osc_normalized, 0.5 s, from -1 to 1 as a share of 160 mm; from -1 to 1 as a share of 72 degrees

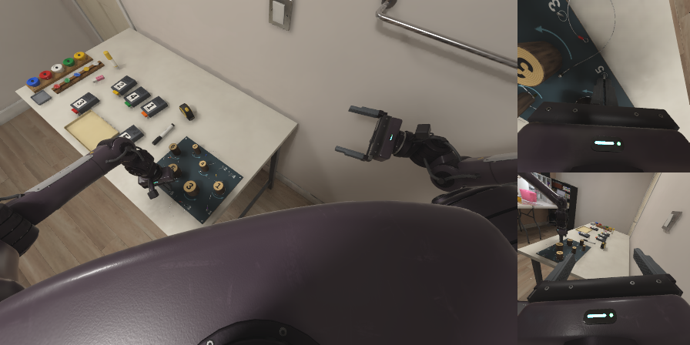R 393 -334 321, 59 80 -7, 77 -53 37, 110. L 477 283 18, 0 0 -100, -2 100 0, 2. Base. Camera 115 -15 762, 42 -10 -90, -22 -97 0

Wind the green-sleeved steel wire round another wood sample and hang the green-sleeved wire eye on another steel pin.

[0.000, -0.002, -0.001, 0.000, 0.000, 0.000, -1.00, -0.001, -0.001, -0.003, 0.000, 0.000, 0.000, 0.59, 0.000, 0.000, 0.000]
